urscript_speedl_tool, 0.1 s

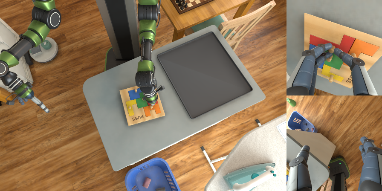R -586 921 259, -2 94 -33, -93 10 36, 126, tips 0 -75 146, 12 74 147, -12 74 147. L -13 1061 335, -8 98 19, 44 21 -87, 2, tips 0 6 144, 12 -14 148, -12 -11 148. Base. Camera 1110, -4 95 31, 100 4 0

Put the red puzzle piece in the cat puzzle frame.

speedl(in_tool([0.000, 0.000, 0.000, 0.00, 0.00, 0.00]), a=5) # right
rq_move(0) # right
set_thumb([0.000, 0.000, 0.000]) # right
set_index([0.000, 0.000, 0.000]) # right
set_middle([0.000, 0.000, 0.000]) # right
speedl(in_tool([0.000, 0.000, 0.000, 0.00, 0.00, 0.00]), a=5) # left
rq_move(244) # left
set_thumb([0.000, 0.038, 0.006]) # left
set_index([0.000, -0.056, 0.010]) # left
set_middle([0.000, -0.029, 0.007]) # left
set_base([0.000, 0.000, 0.00])
